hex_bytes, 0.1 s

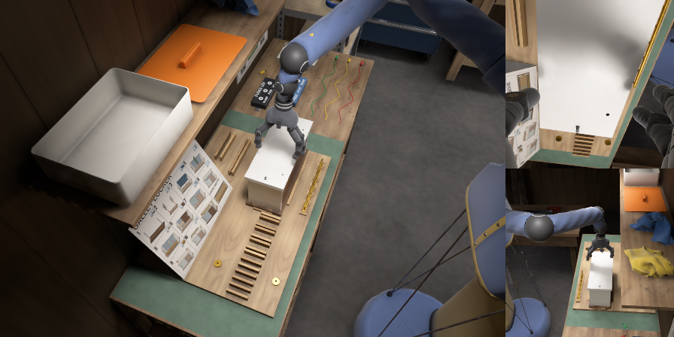R 84 1061 909, -6 98 -17, 96 1 -28, 127, tips 0 -73 177, 15 87 178, -15 66 178. Base. Camera 1332, -1 79 61, 100 1 0

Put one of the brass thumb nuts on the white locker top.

72A7DB80A80A8587AC3CA80081A8008008008008007CF7FF800800800
